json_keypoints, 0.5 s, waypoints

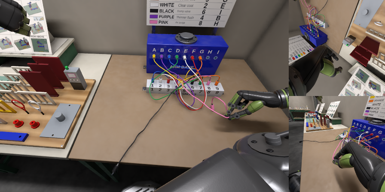R 188 -420 111, 0 60 -80, 94 27 20, 0, tips 14 40 125, 17 52 126, 7 45 62, -10 43 56, -22 42 51. L 663 137 333, 81 2 -59, 38 75 54, 14, tips 15 -26 124, 15 -68 126, 6 -43 74, -10 -40 66, -21 -39 60. Base. Head -26 49. Camera 91 -36 506, 59 -29 -75, -44 -90 0
{"right": {"points": [187.9, -491.8, 207.3, 178.1, -422.4, 109.4, 197.0, -417.0, 113.4], "thumb": [14.5, 40.0, 125.0], "index": [16.5, 51.6, 125.7], "middle": [6.5, 45.0, 62.4], "ring": [-10.0, 42.7, 56.1], "little": [-21.7, 41.7, 51.0]}, "left": {"points": [566.3, 134.9, 404.3, 669.5, 149.7, 342.6, 656.5, 124.0, 324.0], "thumb": [15.1, -26.1, 124.2], "index": [15.2, -67.6, 125.5], "middle": [6.2, -43.2, 74.0], "ring": [-9.5, -40.0, 65.8], "little": [-21.4, -38.8, 59.8]}, "base": [0.0, 0.0, 0.000], "head": [-0.452, 0.851]}

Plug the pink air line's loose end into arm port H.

{"right": {"points": [182.8, -486.4, 179.4, 172.9, -417.1, 81.4, 191.7, -411.8, 85.3], "thumb": [17.5, 63.0, 115.5], "index": [20.8, 30.4, 116.1], "middle": [6.6, 45.0, 62.3], "ring": [-10.1, 43.0, 55.9], "little": [-21.2, 41.2, 51.5]}, "left": {"points": [566.6, 135.2, 404.2, 669.8, 149.9, 342.3, 656.8, 124.5, 324.0], "thumb": [15.9, -25.4, 124.4], "index": [15.1, -67.9, 125.3], "middle": [6.3, -43.2, 74.1], "ring": [-9.6, -40.0, 65.7], "little": [-21.4, -38.8, 59.6]}, "head": [-0.450, 0.851]}
